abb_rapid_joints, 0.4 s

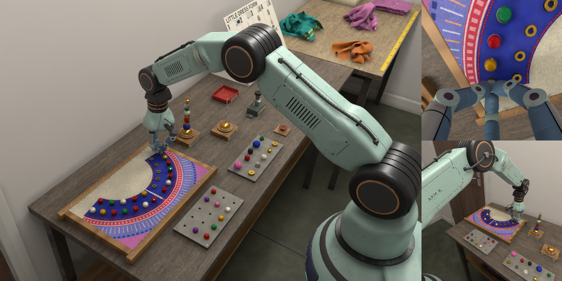R joints 28 52 68 4 54 -46, 540 -294 858, -1 0 -100, 96 28 -1, 3, tips 0 -9 147, 8 5 147, -9 5 147. Torso joints 278. Base. Camera 244 612 1646, 11 -77 -62, -98 -18 5
MoveAbsJ [27.5,51.7,68.4,4.2,53.6,-45.9], vmax, fine, tool0;
g_MoveTo 3.2;
Set_thumb [0.0,-8.7,147.0];
Set_index [8.5,4.6,147.0];
Set_middle [-9.0,5.2,146.8];
Set_torso [278.4];
Set_base [0.0,0.0,0.0];

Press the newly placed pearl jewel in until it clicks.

MoveAbsJ [27.5,52.9,67.8,4.2,53.0,-45.9], vmax, fine, tool0;
g_MoveTo 0.0;
Set_thumb [0.0,-0.5,143.4];
Set_index [-1.7,-0.8,141.9];
Set_middle [0.2,-0.5,142.2];
Set_base [0.1,-0.1,0.0];
